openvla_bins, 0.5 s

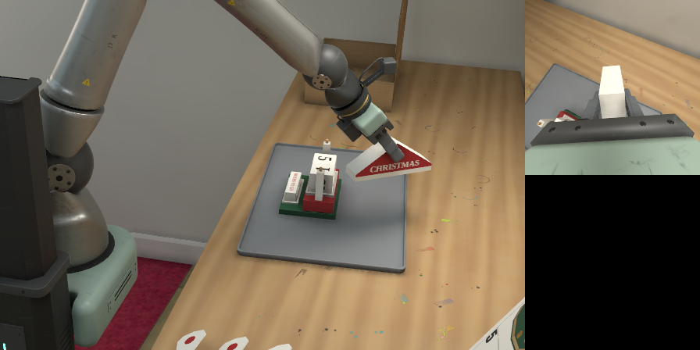R 232 -48 1475, 58 59 57, 35 45 -82, 40. Base. Camera 805, 2 -88 -47

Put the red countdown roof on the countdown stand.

128 122 135 127 187 158 68 128 128 128
